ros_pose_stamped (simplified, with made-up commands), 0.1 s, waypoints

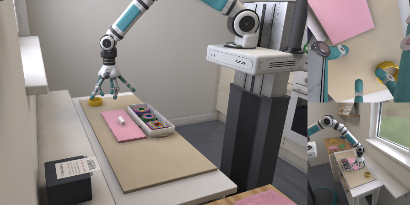R 605 -259 92, 0 1 -100, 20 -98 -1, 71, tips 0 -43 146, 113 -37 129, 25 35 147, -25 35 147, -112 -36 130. Base. Camera 931 947 496, -40 -85 -34, -91 41 2
pose: {position: {x: 0.6052, y: -0.2594, z: 0.0915}, orientation: {x: -0.995, y: -0.101, z: 0.002, w: 0.004}}
gripper: {position: 0.0706}
thumb: {thumb_x: 0.0000, thumb_y: -0.0434, thumb_z: 0.1463}
index: {index_x: 0.1130, index_y: -0.0365, index_z: 0.1291}
middle: {middle_x: 0.0251, middle_y: 0.0354, middle_z: 0.1470}
ring: {ring_x: -0.0252, ring_y: 0.0350, ring_z: 0.1466}
little: {little_x: -0.1118, little_y: -0.0365, little_z: 0.1301}
base: {forward: 0.0000, left: 0.0000, turn_left: 0.000}

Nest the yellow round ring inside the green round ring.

pose: {position: {x: 0.6295, y: -0.3050, z: 0.0915}, orientation: {x: -0.990, y: -0.140, z: -0.002, w: 0.002}}
gripper: {position: 0.0714}
thumb: {thumb_x: 0.0000, thumb_y: -0.0436, thumb_z: 0.1472}
index: {index_x: 0.1123, index_y: -0.0366, index_z: 0.1291}
middle: {middle_x: 0.0249, middle_y: 0.0353, middle_z: 0.1470}
ring: {ring_x: -0.0253, ring_y: 0.0356, ring_z: 0.1477}
little: {little_x: -0.1134, little_y: -0.0370, little_z: 0.1285}
base: {forward: 0.0004, left: 0.0001, turn_left: 0.000}
